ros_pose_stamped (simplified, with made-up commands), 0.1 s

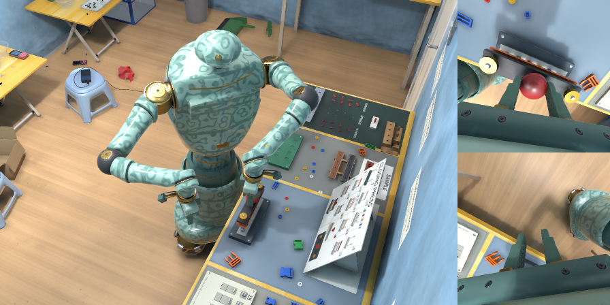R 492 -267 118, 0 0 -100, -100 -1 0, 27. L 511 -26 143, -1 0 -100, 81 -59 0, 42. Base. Camera 1426 -498 1479, -63 26 -73, 38 93 1
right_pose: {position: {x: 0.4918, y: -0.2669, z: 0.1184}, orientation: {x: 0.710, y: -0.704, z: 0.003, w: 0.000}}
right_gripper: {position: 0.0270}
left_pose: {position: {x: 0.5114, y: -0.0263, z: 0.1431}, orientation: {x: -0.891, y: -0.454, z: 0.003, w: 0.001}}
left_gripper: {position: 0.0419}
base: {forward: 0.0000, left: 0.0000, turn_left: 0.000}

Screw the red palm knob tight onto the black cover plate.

right_pose: {position: {x: 0.4920, y: -0.2667, z: 0.1184}, orientation: {x: 0.710, y: -0.704, z: 0.003, w: 0.000}}
left_pose: {position: {x: 0.5119, y: -0.0265, z: 0.1425}, orientation: {x: -0.949, y: -0.315, z: 0.000, w: -0.001}}
left_gripper: {position: 0.0320}
base: {forward: 0.0001, left: -0.0001, turn_left: 0.000}
